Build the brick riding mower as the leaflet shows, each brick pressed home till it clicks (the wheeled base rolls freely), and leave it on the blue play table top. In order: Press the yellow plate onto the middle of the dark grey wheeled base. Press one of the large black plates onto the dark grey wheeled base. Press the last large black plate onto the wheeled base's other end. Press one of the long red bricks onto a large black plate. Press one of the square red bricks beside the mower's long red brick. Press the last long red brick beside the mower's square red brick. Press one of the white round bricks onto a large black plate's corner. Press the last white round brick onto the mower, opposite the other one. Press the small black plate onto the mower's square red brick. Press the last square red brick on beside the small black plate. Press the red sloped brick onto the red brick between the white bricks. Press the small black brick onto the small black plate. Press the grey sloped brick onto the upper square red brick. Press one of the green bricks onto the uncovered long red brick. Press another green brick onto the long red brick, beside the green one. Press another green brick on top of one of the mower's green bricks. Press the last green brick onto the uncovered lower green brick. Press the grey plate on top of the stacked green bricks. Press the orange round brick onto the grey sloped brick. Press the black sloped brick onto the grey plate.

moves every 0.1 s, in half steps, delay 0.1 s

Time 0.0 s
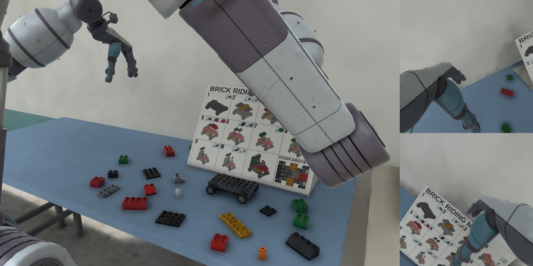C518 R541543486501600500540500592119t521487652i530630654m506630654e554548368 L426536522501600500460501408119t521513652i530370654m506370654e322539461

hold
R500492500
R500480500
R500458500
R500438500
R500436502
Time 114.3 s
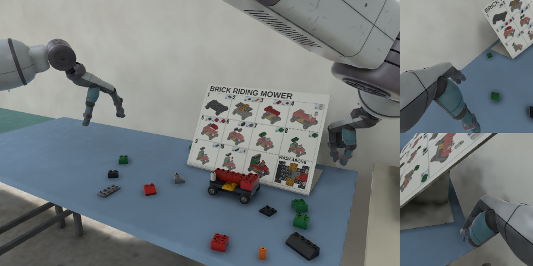C518 R607596468501600499468501595002t521541653i524571655m509555579e565508353 L411571511500600500435500424119t521514652i530370654m506370654e293527434

R479458383502482502500e548478355
R475464372502480502500e537476359
R469468372499480504500e525476366
R460468376499480504500e518472373
R449470380499480504500e512470380
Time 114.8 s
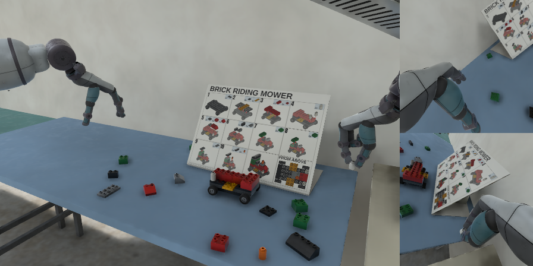C518 R599586435502600500452500588002t521541653i524571655m509555578e575501315 L411571510500600500435500424119t521514652i530370654m506370654e293527434

R431470395499480504500e506466391
R411472411499480504500
R390478443499480504500
R376484477497480503500
R370492512497478503500e501502506
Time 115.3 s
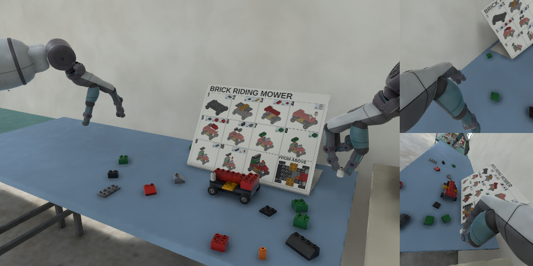C518 R573579416501600501437500578002t521541653i524571655m509555578e575494292 L411571510500600500435500424119t521514652i530370654m506370654e293527434

R373498537500478502500e502512535
R377504557500480502500e501526560
R382504568500480502500e500534576
R387508575500480502500e497538589
R392508581500480502500e491538598
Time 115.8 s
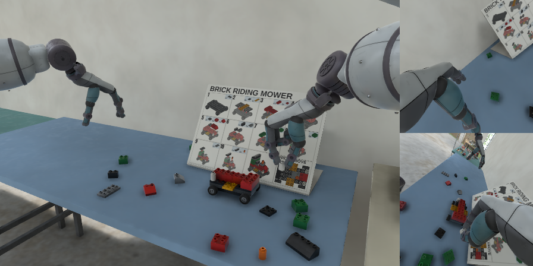C518 R541580430500600500424500564002t521541653i524571655m509555578e575500309 L411571510500600500435500424119t521514652i530370654m506370654e294527434

R395510585500480502500e485536605
R397514586500482500500e478536610
R404518583500484500500e475536605
R414520575502486500500e471530596
R439526552502490500500t503516495
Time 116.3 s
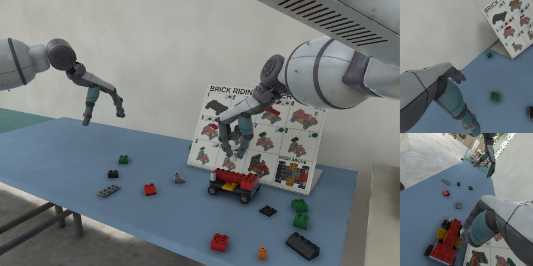C518 R514584452500600499414500551002t521541653i524571655m509555578e569510337 L411571510500600500435500424119t521514652i530370654m506370654e294527434

R467522528
R488518508
hold
R502500500
hold
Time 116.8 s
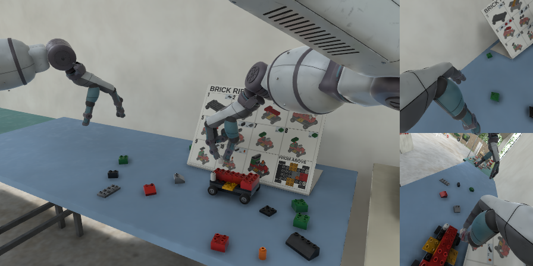C518 R510587456500600500413500550002t522541653i524571655m509555578e566512342 L411571510500600500435500424119t521514652i530370654m506370654e294527434

hold
hold
hold
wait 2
R498502500499498496500
R498508500497498493500
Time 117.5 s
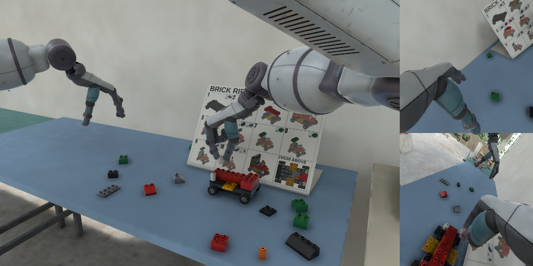C518 R510588456501600500413501549002t522541653i524571655m509555578e566512342 L411571510500600500435500424119t521514652i530370654m506370654e294527434

R498518502496500491500
R496528501496500491500
R498526502
R500522500
R500512498
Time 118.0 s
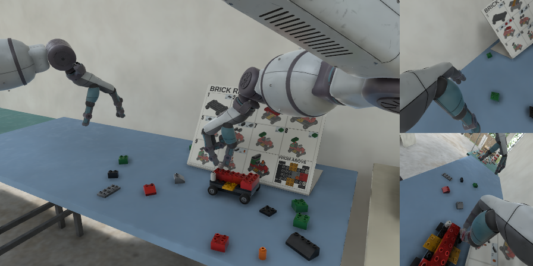C518 R510594457506600498413507549002t522541653i524571655m509555578e565514345 L411571510500600500435500424119t521514652i530370654m506370654e294527434

hold
hold
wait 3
R498500498
R498502498
R500504498
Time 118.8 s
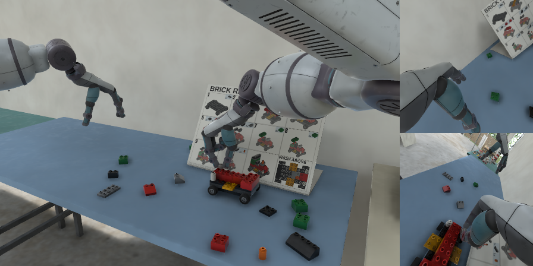C518 R510594456506600498413507549002t522541653i524571655m509555578e565514345 L411571510500600500435500424119t521514652i530370654m506370654e294527434

R500506500
R500506500
R500508500
R502510500
R500510500
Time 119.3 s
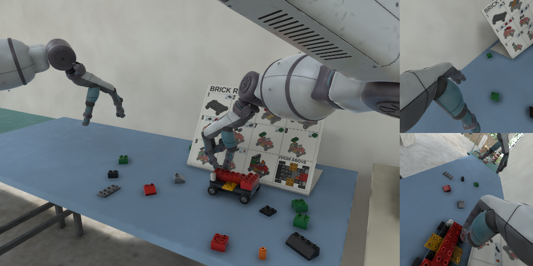C518 R510596456506600498413507549002t522541653i524571655m509555578e564515345 L411571510500600500435500424119t521514652i530370654m506370654e294527434

R500506500
hold
hold
hold
R500502500t502512497i501490497
Rt501504499i501497499
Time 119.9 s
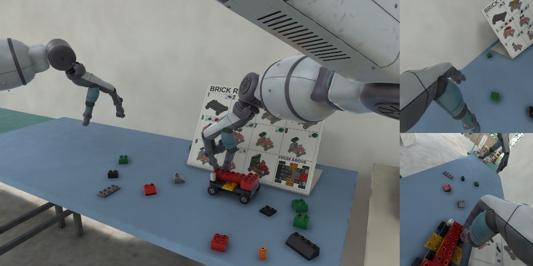C518 R510596456506600498413507549002t522541653i524571655m509555578e564515345 L411571510500600500435500424119t521514652i530370654m506370654e294527434

R500500500t500499500i500500499
Ri500501500
Rt500499500
Rt500499500i500501500
Rt501498500i500502500
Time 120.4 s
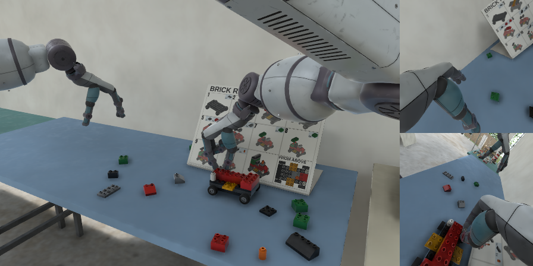C518 R510596456506600498413507549005t521539653i524573655m509555578e564515345 L411571510500600500435500424119t521514652i530370654m506370654e294527434

hold
Rt500499500
R500498500i499502500m500500502
R500490500t499501500i499502500m500499509
R500478500m500499506
R500460500t500501500i500501500m499499509e513478499
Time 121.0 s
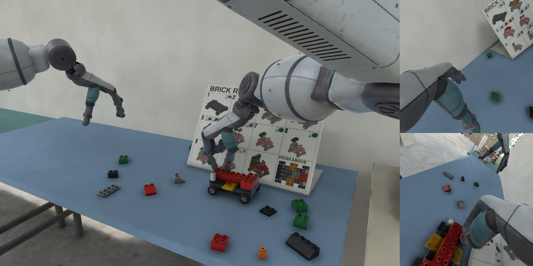C518 R510594456506600498413507549007t521538653i524577655m509554584e565514344 L411571510500600500435500424119t521514652i530370654m506370654e294527434

R500448500i500501500m499500506e515472499
R500454500m500500506
R500470500
R500488500m500500502
hold
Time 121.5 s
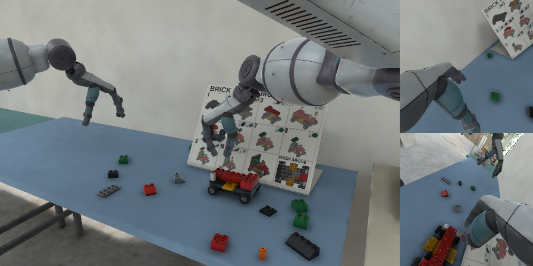C518 R510584456506600498413507549007t521538653i524578655m509554592e567509344 L411571510500600500435500424119t521514652i530370654m506370654e293527434

hold
R500500500
Rt500494502i499508502
Rt499479503i498524503
Rt500466502i498540500
R500500500t500457497i499541496
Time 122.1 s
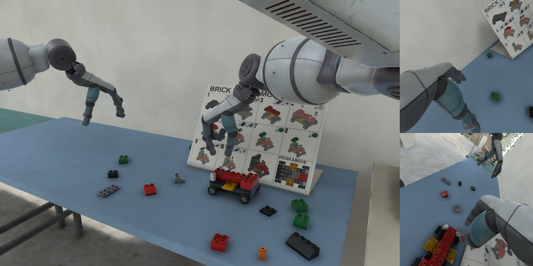C518 R510584456506600498413507549028t521526656i522594658m508554592e567509344 L411571510500600500435500424119t521514652i530370654m506370654e293527434

Rt501467496i500528495
hold
hold
hold
hold
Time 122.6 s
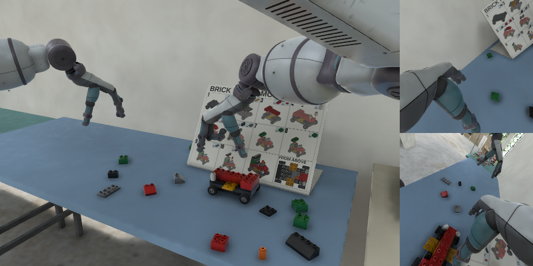C518 R510584456506600498413507549085t522486652i522629653m508554592e567509344 L411571510500600500435500424119t521514652i530370654m506370654e293527434

R502500498t500506502i500498501
R505502495500498500500t500509501i500495501
R509502488500492500500t500512501i500491501
R512502484500488500500t500511500i500490501
R516504481500484502500t500511500i500490500
R522506476500480502500t500511500i500490500
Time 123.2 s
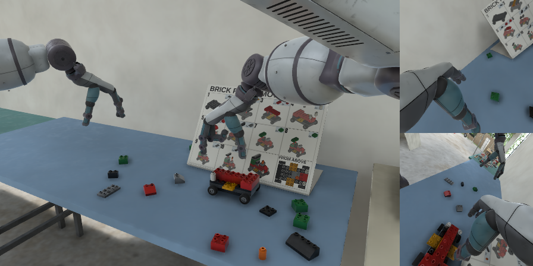C518 R512584453506600499410506543065t522501653i522618655m508554592e568509342 L411571510500600500435500424119t521514652i530370654m506370654e293527434

R524506473500476502500t500510499i500490500
R525504469500472502500t500510494i500490497
R526506467500468502500t501511486i500490491
R528508465500468500500t502510483i502490486e505490495
R531508464498468500500t502506487i503491484
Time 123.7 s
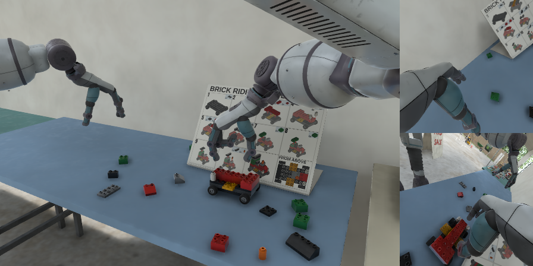C518 R518586445504600501402504518037t523519644i522599648m508554592e569508339 L411571510500600500435500424119t521514652i530370654m506370654e293527434

R533506464498468502500t501506493i502491490
R530506466498466502500t500507497i501496495
R530506466498466502500t500504498i501497499
R528506465498468502500t500501499i500497499
R529510463498468500500i500497500
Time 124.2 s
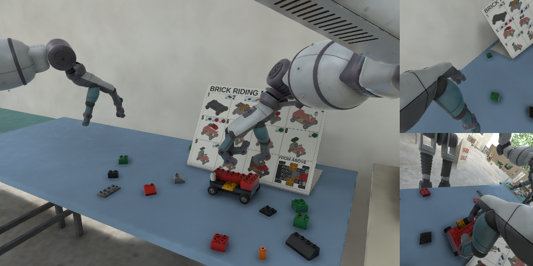C518 R527587435502600502401503487023t524528633i525589635m508554592e570507337 L411571510500600500435500424119t521514652i530370654m506370654e293527434

R530510466498466500500i499500500
R530510466498466502500t500502500i500498500e503490505
R528512465496468501500t500501500i500499500
R528516467496468499500t500501500
R527518471498468500500i500501500
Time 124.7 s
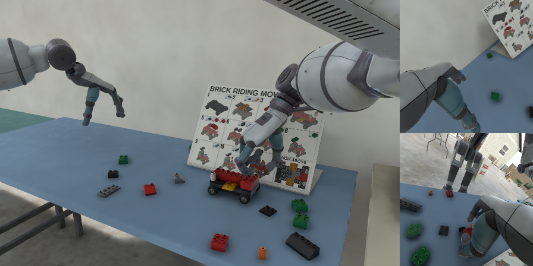C518 R534590426500600501410501457021t524529633i525586635m508554592e570506337 L411571510500600500435500424119t521514652i530370654m506370654e294527434

R524522473498470500500
R519526478498474500500
R512530484498480500500
R508528492498488498500
R503524497498492498500
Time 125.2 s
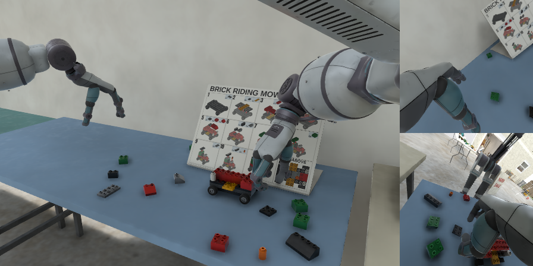C518 R540597420499600501422500437022t524529633i525587635m508554592e569508338 L411571510500600500435500424119t521514652i530370654m506370654e294527434

R500516500
R498512502
R500506500
hold
hold
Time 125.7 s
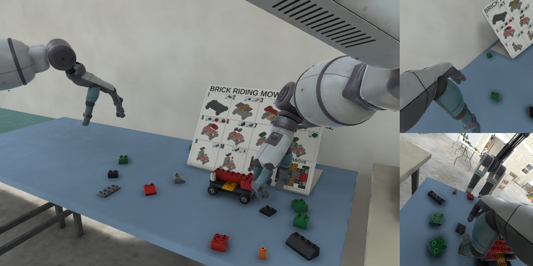C518 R540601420500600500424500435022t524529633i525587635m508554592e569509339 L411571510500600500435500424119t521514652i530370654m506370654e294527434

hold
hold
R495508495
R492518488e501502496
R489534483500498500500e499508496
R491544484e495516497
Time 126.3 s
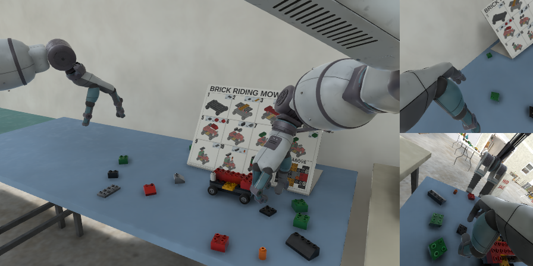C518 R539604418500600500424500435022t524529633i525587635m508554592e569510338 L411571510500600500435500424119t521514652i530370654m506370654e293527434

R493542486
R497528495
R500514500
hold
hold
